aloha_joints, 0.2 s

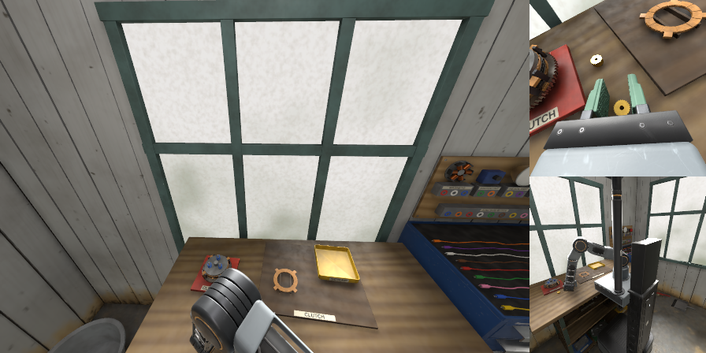R joints -59 58 105 -88 68 -17, 429 276 28, 83 -42 -38, -45 -89 0, 32. Torso joints 574. Base. Camera 31 170 771, 89 3 -46, 4 -100 0
[-1.028, 1.017, 1.841, -1.529, 1.180, -0.302, 0.34, 0.574, 0.000, 0.000, 0.000]

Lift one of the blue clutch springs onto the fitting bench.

[-1.028, 1.017, 1.841, -1.529, 1.179, -0.303, 0.34, 0.574, 0.000, 0.000, 0.000]
